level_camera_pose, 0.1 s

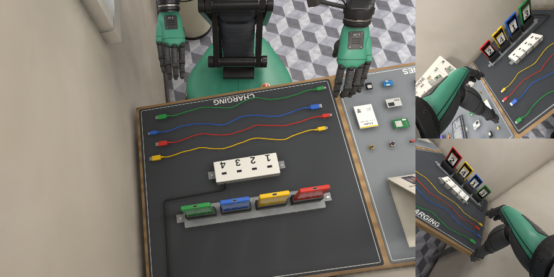R -168 835 555, -12 95 -30, 16 -28 -95, 96, tips 15 -12 123, 21 106 124, 4 106 125, -13 107 122, -28 104 102. L 256 799 468, 0 100 0, 6 0 100, 96, tips 15 12 123, 21 -106 124, 4 -106 125, -13 -107 122, -28 -104 102. Base. Camera 1021, -9 93 35, 100 10 0
R458709389488595470516472405096t500500500i500500500m500500500r500500500l500500500 L564700367500600500506500600096t500500500i500500500m500500500r500500500l500500500 B500500500

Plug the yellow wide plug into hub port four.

R458709388488595470516472405096 B539518495
